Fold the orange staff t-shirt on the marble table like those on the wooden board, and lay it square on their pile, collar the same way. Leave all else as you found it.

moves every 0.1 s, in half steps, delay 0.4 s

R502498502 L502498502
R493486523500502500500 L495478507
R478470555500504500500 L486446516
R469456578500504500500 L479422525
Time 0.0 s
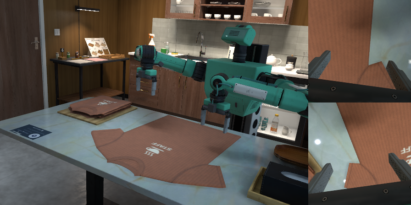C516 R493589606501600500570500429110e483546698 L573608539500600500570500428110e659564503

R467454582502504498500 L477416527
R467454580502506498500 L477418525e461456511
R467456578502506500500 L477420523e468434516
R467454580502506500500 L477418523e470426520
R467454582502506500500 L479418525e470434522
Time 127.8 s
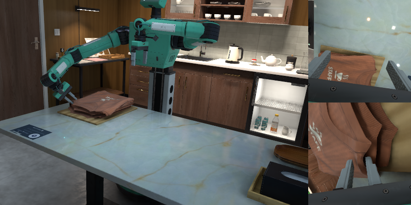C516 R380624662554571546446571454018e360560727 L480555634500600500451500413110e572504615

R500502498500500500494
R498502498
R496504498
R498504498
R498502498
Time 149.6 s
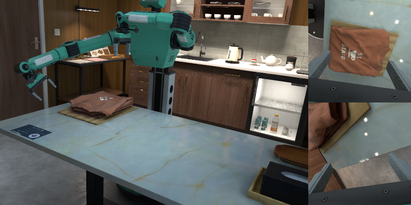C516 R338614666554577535437564457109e358548723 L452547664500600500451500413110e534494618

R572420516487490512500e474460555 L531498488
R578426513487488512500e482466548 L534498484
R580434511487488512500 L534498482
R584436512487488512500 L534498482
R586438514487490512500 L536500482e538502496
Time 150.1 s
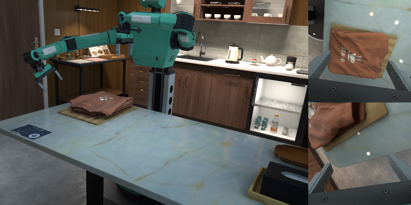C516 R348599668545583532435555447109e349540739 L456547661500600500451500413110e539495617

R588444516487490512500 L538500481e540502497
R588448514487490512500 L538498483e540506497
R588454514487488512500 L536498484e540508497
R588456514487488512500 L536498482e538506500
R586462512487488510500 L536500482
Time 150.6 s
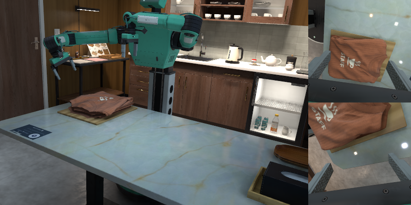C516 R369582671531591526436540435109e345533750 L465547656500600500450500413110e550496615

R584466512487488510500 L536498484
R580470511487488512500 L532498484
R574476511487490512500 L530498484
R568482510487490512500 L529500487
R563484509487488512500 L527500489
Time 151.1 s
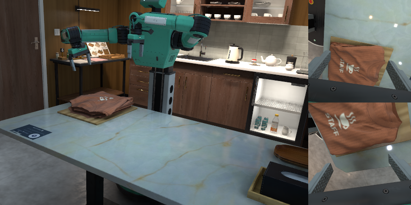C516 R394570675517597516440523423109e345528749 L475547650500600500450500413110e563498615

R555488508487488512500 L523498489
R545492507487490512500 L519498492
R527496505493494507500 L512498497
R511498505
hold
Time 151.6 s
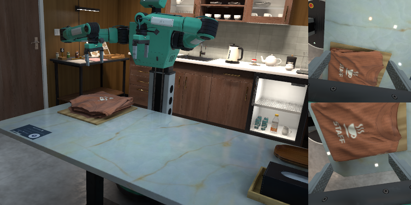C516 R412564678505600505447507415109e347526740 L482547646500600500451500413110e571499616

R500498502 L500500502
hold
L504498502502500500500
R492512501498498500460
R470538500498498502460 L502498502500500500500
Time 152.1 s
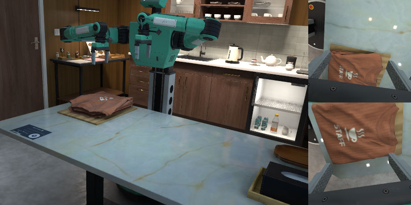C516 R417564678500600501450501413109e348525738 L484547645500600500451500413110e573500616

R452564502498500502460
R442582503500500500474
R442590503
R444596503e495528545
R452594502
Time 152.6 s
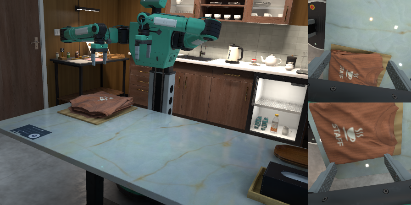C516 R414567678500600500451500413082e347527740 L484547645500600500451500413110e573500616

R460592501
R468590502
R480582502
R488570503
R496560502
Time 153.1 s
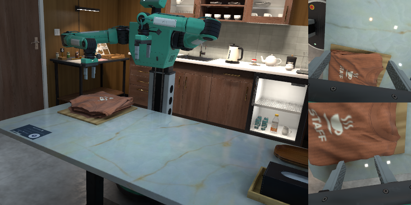C516 R398594678500600500451500413056e345537755 L484547645500600500451500413110e573500616

R502550500
R502542500
R502536500
R502530502
R502522502
